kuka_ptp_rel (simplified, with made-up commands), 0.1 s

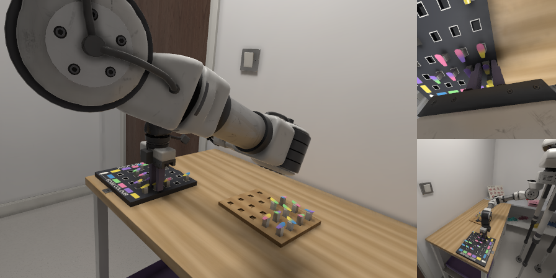R joints 8 68 -95 110 -113 94 99, 528 346 31, 0 0 -100, 7 -100 0, 22. Torso joints 688. Base. Camera 163 -272 382, 64 72 -27, 76 -64 9

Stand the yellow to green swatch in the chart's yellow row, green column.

PTP_REL {A1 0.03, A2 0.69, A3 0.81, A4 0.49, A5 0.96, A6 0.64, A7 -0.30}
GRIP(26.6)
